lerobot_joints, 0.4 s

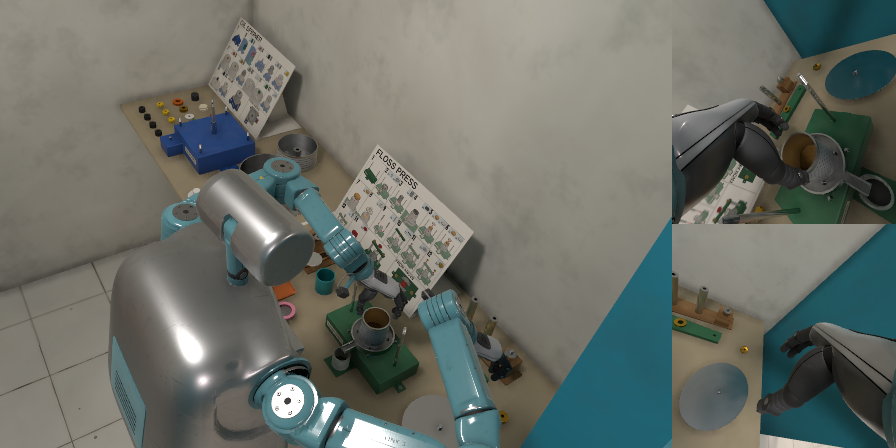R joints 124 63 -93 130 72 -101 92, 463 -294 278, -1 -2 -100, 87 -50 0, 80, tips 15 -1 124, 24 94 125, 7 94 125. L joints 94 24 -87 119 50 -78 67, 460 -9 154, 0 0 -100, -86 51 0, 70, tips 16 -4 124, 24 -89 125, 6 -89 126. Torso joints 234. Base. Camera -200 -653 1264, 45 58 -68, 84 -53 10
{"right_j1.pos": 124.0, "right_j2.pos": 63.1, "right_j3.pos": -93.4, "right_j4.pos": 130.2, "right_j5.pos": 71.9, "right_j6.pos": -100.7, "right_j7.pos": 91.6, "right_grip.pos": 84, "right_thumb_x.pos": 15.3, "right_thumb_y.pos": -1.1, "right_thumb_z.pos": 124.5, "right_index_x.pos": 24.2, "right_index_y.pos": 94.0, "right_index_z.pos": 125.3, "right_middle_x.pos": 6.5, "right_middle_y.pos": 94.3, "right_middle_z.pos": 125.1, "left_j1.pos": 93.5, "left_j2.pos": 23.9, "left_j3.pos": -87.0, "left_j4.pos": 119.2, "left_j5.pos": 50.4, "left_j6.pos": -77.7, "left_j7.pos": 66.9, "left_grip.pos": 73, "left_thumb_x.pos": 15.5, "left_thumb_y.pos": -4.0, "left_thumb_z.pos": 124.5, "left_index_x.pos": 24.1, "left_index_y.pos": -88.9, "left_index_z.pos": 125.4, "left_middle_x.pos": 6.2, "left_middle_y.pos": -88.9, "left_middle_z.pos": 125.6, "t1.pos": 234.3, "forward.pos": 0.0, "left.pos": 0.0, "turn_left.pos": 0.0}

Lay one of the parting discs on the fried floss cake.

{"right_j1.pos": 123.9, "right_j2.pos": 63.0, "right_j3.pos": -93.4, "right_j4.pos": 130.2, "right_j5.pos": 71.9, "right_j6.pos": -100.7, "right_j7.pos": 91.7, "right_grip.pos": 84, "right_thumb_x.pos": 15.5, "right_thumb_y.pos": -1.5, "right_thumb_z.pos": 124.4, "right_index_x.pos": 24.1, "right_index_y.pos": 94.1, "right_index_z.pos": 125.3, "right_middle_x.pos": 6.5, "right_middle_y.pos": 94.4, "right_middle_z.pos": 125.1, "left_j1.pos": 98.6, "left_j2.pos": 33.4, "left_j3.pos": -81.8, "left_j4.pos": 122.9, "left_j5.pos": 61.8, "left_j6.pos": -75.2, "left_j7.pos": 56.0, "left_grip.pos": 73, "left_thumb_x.pos": 15.7, "left_thumb_y.pos": -4.0, "left_thumb_z.pos": 124.4, "left_index_x.pos": 24.1, "left_index_y.pos": -89.1, "left_index_z.pos": 125.4, "left_middle_x.pos": 6.1, "left_middle_y.pos": -89.1, "left_middle_z.pos": 125.6, "t1.pos": 234.6, "forward.pos": 0.0, "left.pos": 0.0, "turn_left.pos": 0.0}
